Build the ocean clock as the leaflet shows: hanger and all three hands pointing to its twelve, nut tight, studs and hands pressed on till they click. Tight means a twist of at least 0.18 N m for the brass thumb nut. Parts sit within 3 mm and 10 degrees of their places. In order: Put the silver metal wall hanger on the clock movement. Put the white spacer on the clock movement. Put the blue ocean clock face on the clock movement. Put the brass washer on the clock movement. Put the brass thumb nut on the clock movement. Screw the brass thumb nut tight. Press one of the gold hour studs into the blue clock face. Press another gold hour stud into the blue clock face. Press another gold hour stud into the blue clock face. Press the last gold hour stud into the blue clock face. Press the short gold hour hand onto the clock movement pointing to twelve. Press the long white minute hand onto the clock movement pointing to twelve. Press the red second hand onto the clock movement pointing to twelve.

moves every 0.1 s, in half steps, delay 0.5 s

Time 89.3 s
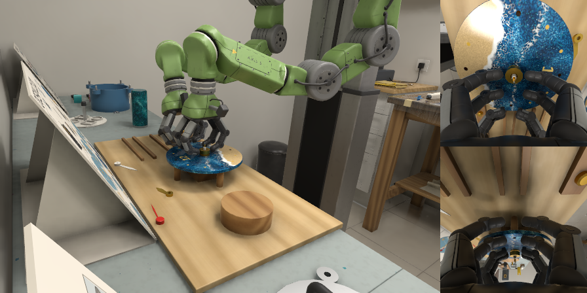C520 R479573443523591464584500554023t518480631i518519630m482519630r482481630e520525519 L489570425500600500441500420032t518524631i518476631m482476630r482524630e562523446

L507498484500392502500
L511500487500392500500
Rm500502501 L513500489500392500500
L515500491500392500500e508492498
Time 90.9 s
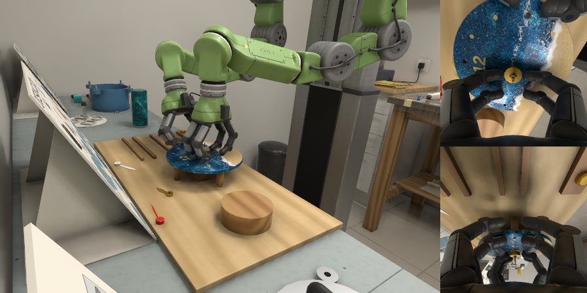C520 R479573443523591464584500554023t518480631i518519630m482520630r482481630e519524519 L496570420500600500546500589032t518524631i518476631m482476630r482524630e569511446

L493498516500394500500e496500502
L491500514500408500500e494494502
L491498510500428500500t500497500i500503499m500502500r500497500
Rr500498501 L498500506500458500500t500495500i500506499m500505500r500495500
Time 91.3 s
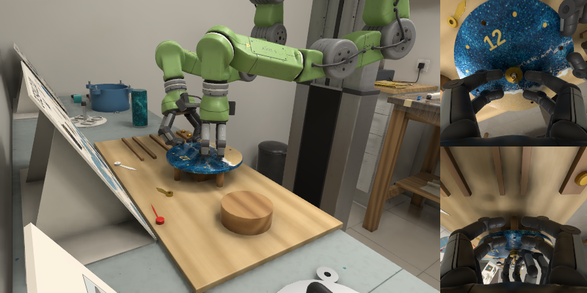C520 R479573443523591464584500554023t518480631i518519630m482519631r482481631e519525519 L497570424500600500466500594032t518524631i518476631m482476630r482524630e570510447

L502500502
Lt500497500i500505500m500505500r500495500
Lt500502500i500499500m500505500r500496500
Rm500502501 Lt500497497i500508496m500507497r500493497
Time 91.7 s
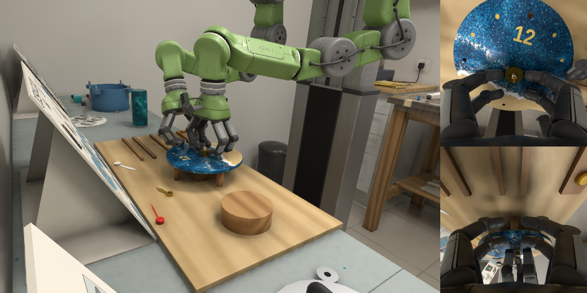C520 R479573443523591464584500554023t518480631i518519630m482519631r482481631e519525519 L495570426500600500420500559031t518523631i518476631m482477630r482523630e569509448

L500500500t500491494i500516491m500514492r500486492
Lt501486492i500522487m500518488r500482488
Li500520489m500513492r500487492
Lt500485494i500521489m500508497r500491497
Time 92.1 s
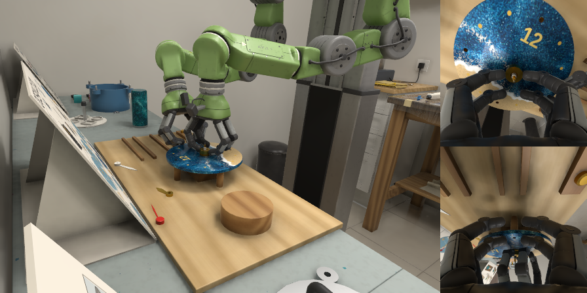C520 R479573443523590464584500554023t518480631i518519630m482519631r482480631e519525519 L495570426500600500416500554025t518521631i518480631m482483630r482517630e569508448

Lt499487495i500519492m500506499r500493499
Lt499489495i500517492m500504499r500495499
L500498498500504500500t500492496i500514494m500501500r500499500
L504498496500530500500t501494497i500511495m500498501r500502501
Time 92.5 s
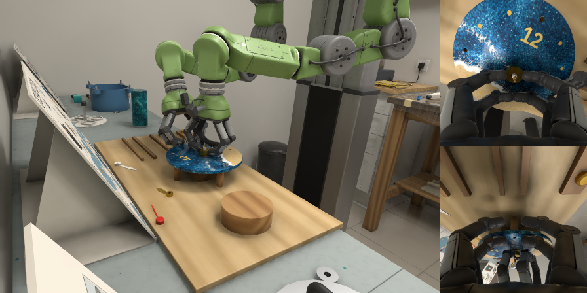C520 R479573443523591464584500554023t518480631i518519630m482519630r482481630e519525519 L495570426500600500416500554020t519519629i518483629m482494623r482506624e569509448

L506500492500560500500t501495498i500509497m500496503r500504502
Rm500502502 L509500488500584500500t500496498i500507497m500495502r500505502
L509500486500602500500t500497499i500506498m500495502r500505502
L505500484500610500500i500505498m500496502r500504502
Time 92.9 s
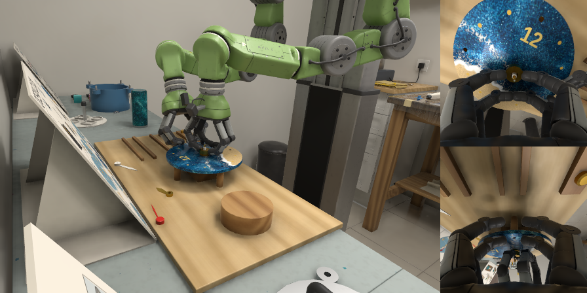C520 R479573443523591464584500554023t518480631i518519630m482519630r482480630e519525519 L495570426500600500417500555021t518519631i518482630m482494625r482506626e569509448

L501500484500610500500t500498499i500504498m500497501r500504501e494520494
Re500508500 L499500486500608500500m500498501r500503501e492524494
Rr500499502 L497500486500608500500t500497499i501505498r500501500
Rm500503502 L493500488500608500500t500496498i501508497m500502499r500497499
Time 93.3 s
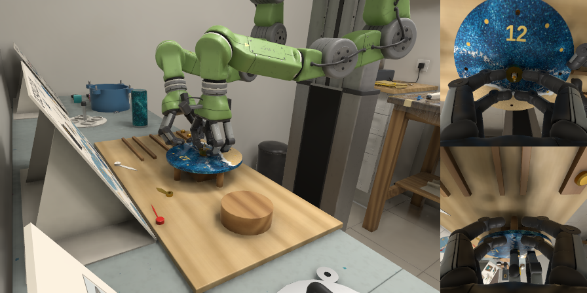C520 R479573443523591464584500554023t518480631i518519630m482519630r482480630e519525519 L497570424500600500472500596022t519519631i518481631m482488628r482511628e570511447

L491500489498610500500t500494497i501511495m500506497r500494497
L488500491498610500500t500493497i501512495r500494497
L486498493500610500500i501512495
Rr500498501 L486498497500608500500t500494498i501511496m500501500r500499500
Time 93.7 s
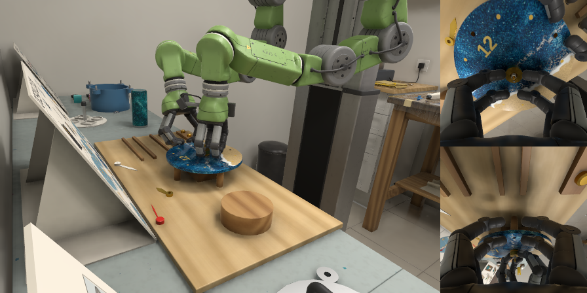C520 R479573443523591464584500554023t518480631i518519630m482519631r482481631e519526519 L496570420499600500551500586023t519519631i518481631m482486629r482514629e569515446

L486500501498608500500t500495498i501509496m500499501r500501501
L486500503498608500500i501508497m500498502r500502502
L486500507500608500500t500497498i501507497m500496502r500504502
Rm500502501 L487500511500610500500t500497499i501506498m500496502r500504502
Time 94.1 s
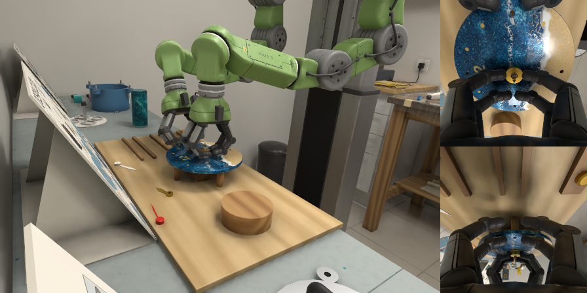C520 R479573443523590464584500554023t518480631i518519630m482520631r482481631e519526519 L493570418499600500598500520021t519519631i518482631m482492627r482508626e566517444

Rr500498501 L491500512498610500500t500498499i501505498m500496501r500504501
L493500514498608500500i501504498m500497501r500503501
Rr500497501 L495500516500608500500i501504498
L499500518500608500500t500496498i501506497m500501499r500499499
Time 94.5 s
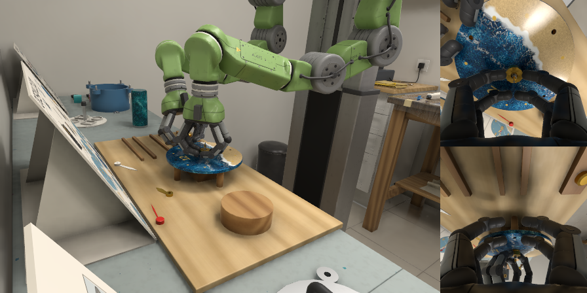C520 R479573443523590464584500554023t518480631i518519630m482520631r482481631e519526519 L490570419500600500587500451022t519519631i518482631m482490628r482510628e562519444

Rm500502502 L501500518500608500500t500494497i501509496m500504498r500496498
L505498516500608500500t500493497i501510495m500506497r500494497
L509498515500608500500i501511495m500506498r500494498
Rm500502502r500498502 L511500513500610500500i502511495m500503499r500497499
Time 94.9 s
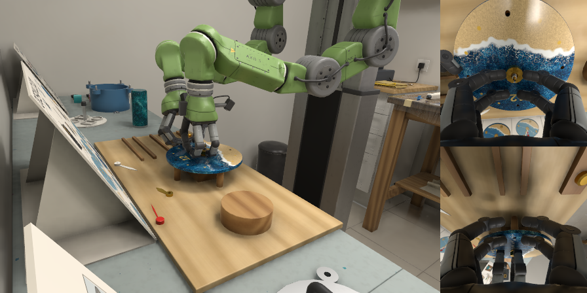C520 R479573443523591464584500554023t518480631i518519630m482520630r482481630e519526519 L488570422500600500513500401022t519520631i518482631m482486629r482514629e560522444

L513500511500610500500i502510496
L516498509500608500500t499495498i502509497m500498501r500502501
L516500505500600500500t499496499i502507498m500496502r500504502
L510500503500564500500t500497499i502506498m500495502r500505502
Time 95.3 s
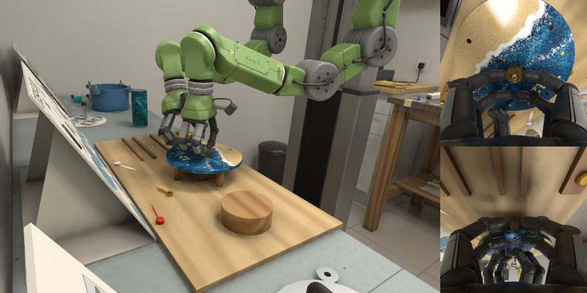C520 R479573443523590464584500554023t518480631i518519630m482519630r482480630e519526519 L489570425500600500436500423021t519519631i518482630m482492627r482508627e561525446

Lt500498499i502505498m500496502r500504502
Li501504498m500497501r500503501
L502500500i501504498m500498501r500502501
L502500500500508500500i501505498
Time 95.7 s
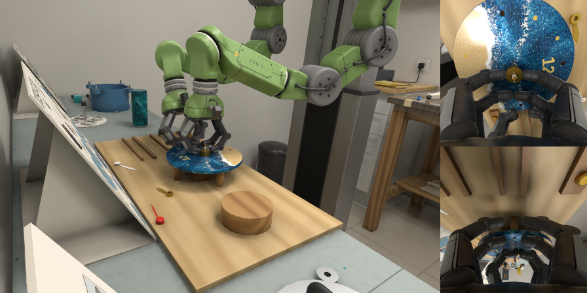C520 R479573443523590464584500554023t518480631i518519630m482519631r482480631e519526519 L492570427500600500402499483022t518519631i518482631m482491628r482509627e564528447

L508500500500546500500t500497499i501506498m500501500r500499500
L514500499500584500500i501506498m500501500
L514500497500588500500i501506498
L512500497500572500500t500496498i501507497m500501499r500499499
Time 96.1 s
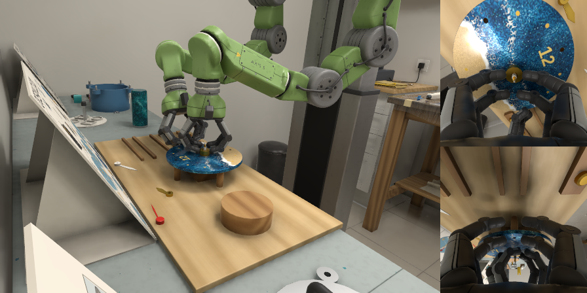C520 R479573443523590464584500554023t518480631i518519630m482519631r482480631e519526519 L492570427499600500400499493022t518520631i518481631m482486629r482513629e564528447

L506500498500542500500t500495498i501507497m500502499r500499499
Li501508497r500498499
L500500502500502500500i501507497r500499500
Lt500497498i501506497m500499500r500501500
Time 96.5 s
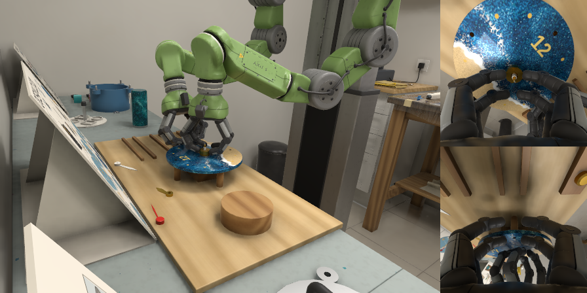C520 R479573443523590464584500554023t518480631i518519630m482519631r482480631e519526519 L494570426499600500411499546022t518520631i518482631m482487629r482513629e566530447

Lt500497499i501505498m500499500r500501500
Lt500499500i500502500
Lt500501500i500500501
Lt500502500i500499500m500499500r500501500
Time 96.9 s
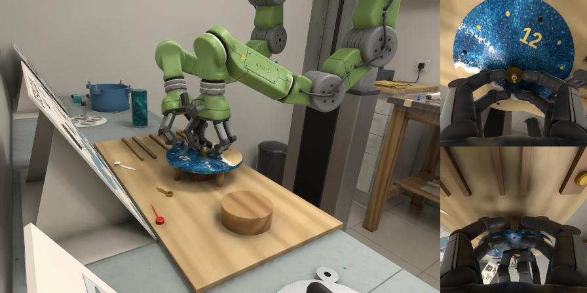C520 R479573443523591464584500554023t518480631i518519630m482519631r482480631e519526519 L495571426499600500418499557022t518519631i518481631m482488629r482512628e566531447

L502500500t500502500i500499500m500498500r500502500
Lt500503500i500498499m500497500r500503500
Rr500499501 Lt500505500i500495500m500492501r500508501
Lt500503499i500495499m500491501r500509501
Lt500501500i500498500r500508502
Lm500495501
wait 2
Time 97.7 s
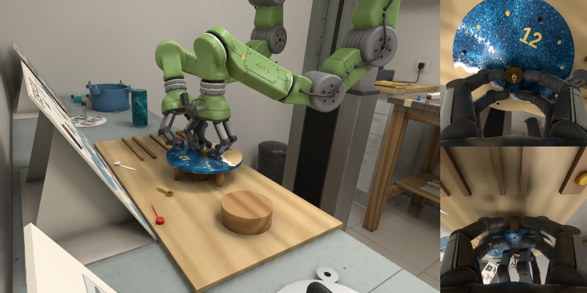C520 R479573443523590464584500554023t518480631i518519630m482519631r482480631e519526519 L495571426499600500418499557031t518524631i518477631m482483629r482517629e566531447

Lr500501500
hold
hold
hold
L500498502500496500500
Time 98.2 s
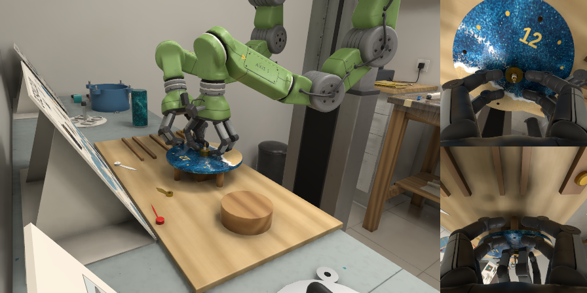C520 R479573443523590464584500554023t518480631i518519630m482519631r482480631e519526519 L495571426499600500418499557032t518524631i518476631m482476630r482524631e566531447

L496498504500470500500
L494500504500442500500
L490500503500416500500
Rm500503501 L486498503500400500500
L484498499500392500500
L486498497500392500500
L486498493500392500500
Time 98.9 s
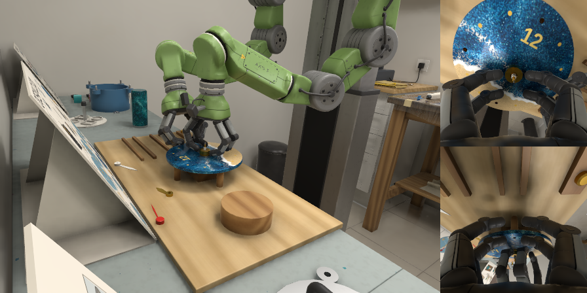C520 R479573443523590464584500554023t518480631i518519630m482519631r482480631e519526519 L494570427499600500410499543032t518524631i518476631m482476630r482524631e565530447

Rm500502502 L488498491500392502500e490488495
L491498487500392502500e488494493
Rr500498502e500504500 L493500486500392500500e490488493
L497500486500392500500
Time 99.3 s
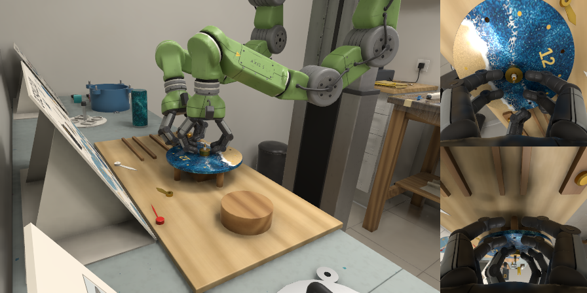C520 R479573443523591464584500554023t518480631i518519630m482520630r482481630e519526519 L491571427500600500408500460032t518524631i518476631m482476630r482524630e563526446

L501500486500392500500
L505498484500390500500
L507498484500390500500
L509500486500392502500
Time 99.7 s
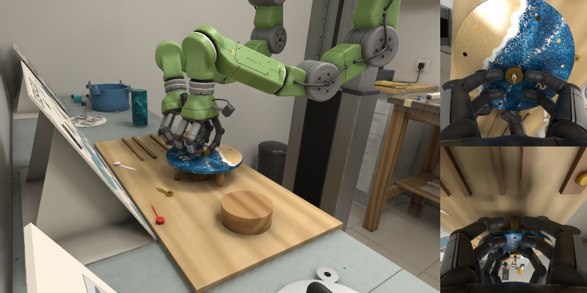C520 R479573443523591464584500554023t518480631i518519630m482520630r482481630e519526519 L488570424500600500458500409032t518524631i518476631m482476630r482524630e561523445

L513500489500392500500
L515498491500392500500
L516498493500392500500
L518500497500392500500e514496503
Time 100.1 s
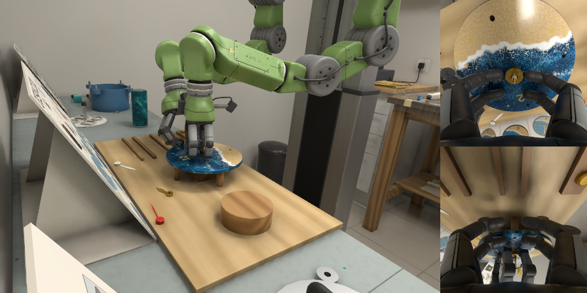C520 R479573443523590464584500554023t518480631i518519630m482520631r482481631e519526519 L488570421500600500539500408032t518524631i518476631m482476630r482524630e561519444

L518500501500392500500
Rm500501501 L518498505500392500500
L516498507500392500500
L513500511500392500500
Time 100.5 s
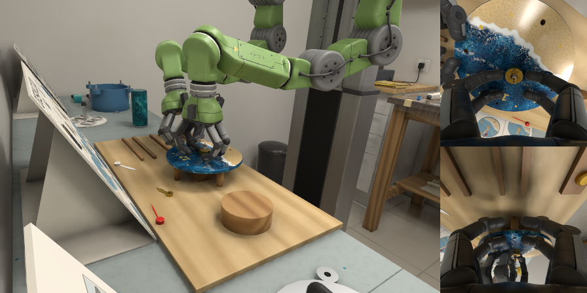C520 R479573443523590464584500554023t518480631i518519630m482520631r482481631e519526519 L491570418500600500597500475032t518524631i518476631m482476630r482524630e564516444

Rr500498501 L513500513500392500500
L511498515500392500500
L507498516500392500500e508492506
L503500516500392500500e504502504
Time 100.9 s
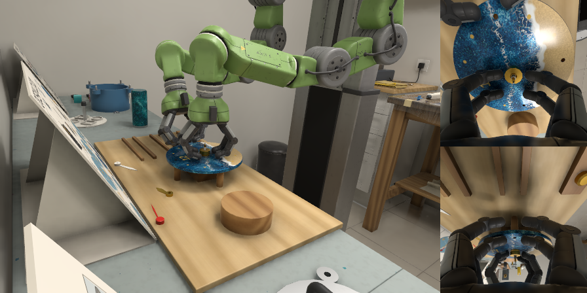C520 R479573443523590464584500554023t518480631i518519630m482520631r482481631e519526519 L494570419500600500589500546032t518524631i518476631m482476630r482524630e567514445

L499500516500392500500e502502504
Rm500501502 L495498516500390500500e498500504
L493500516500392500500e496498502
L493500512500408500500
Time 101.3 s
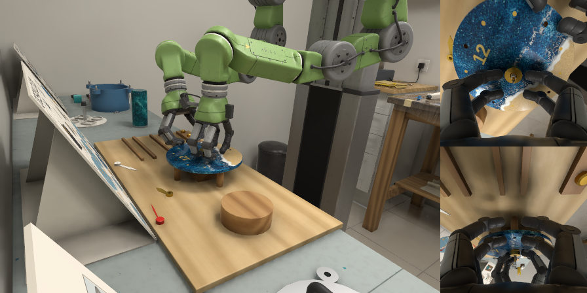C520 R479573443523590464584500554023t518480631i518519630m482519631r482480631e519526519 L497570421500600500527500596032t518524631i518476631m482476630r482524630e570511447

L494498508500428502500t500497499i500503499m500502500r500497500
L498498506500458502500t500494499i500506499m500505500r500495500
Lt500495500i500505500
Lt500497500i500505500m500505500r500495500
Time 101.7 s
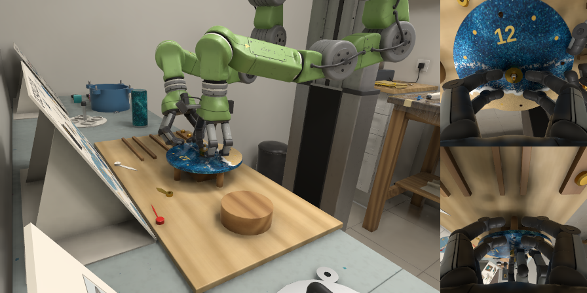C520 R479573443523590464584500554023t518480631i518519630m482519631r482480631e519526519 L496571425500600500439500580032t518524631i518476631m482476630r482524630e570511447

Rm500502501 L500500500t500503500i500499500m500505500r500495500
Rr500499501 Lt500497498i500508496m500507497r500493497
Lt500491495i500516491m500514492r500486492
Lt500486492i500522487m500518488r500482488
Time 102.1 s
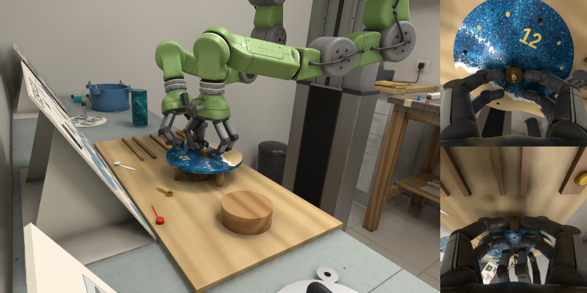C520 R479573443523590464584500554023t518480631i518519630m482519631r482480631e519526519 L495570426500600500416500554024t518520631i518480631m482480630r482520630e569509448

Lt500488493i500520489m500513492r500487492
Rm500502502 Lt500486493i500521489m500508497r500491497
Lt501487495i500519491m500506499r500494499
Lt501489495i500517492m500504500r500496499
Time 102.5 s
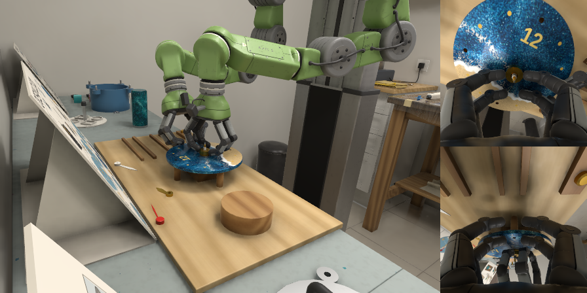C520 R479573443523590464584500554023t518480631i518519630m482519631r482480630e519526519 L495571426500600500416500554023t518520630i518482630m482486629r482514629e569509448

L502498500500504500500t501492496i500514494m500501501r500499500
L504500498500530500500t500494497i500511496m500498502r500502501
L508500494500560500500t499495498i500509497m500496502r500504502
L509500490500584500500t499497498i500507497m500495502r500505502
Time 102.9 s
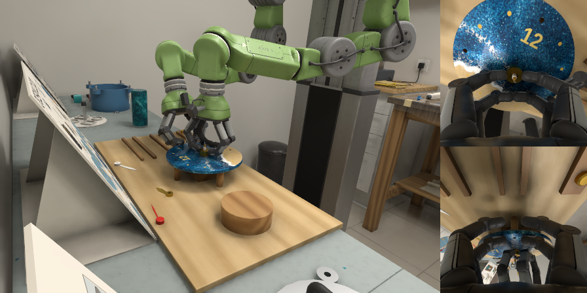C520 R479573443523590464584500554023t518480631i518519630m482519631r482480631e519526519 L495570426499600500416500554021t518519630i518482630m482494625r482506626e569509448

L509500486500600498500t500497499i500506498m500495502r500505502
L507500484500606500500t500498499i500505498m500496502r500504502
L503500484500608500500m500496501r500503501
Re500500500 L499500486500610500500t500498499i500504499m500497501r500502501e492522494
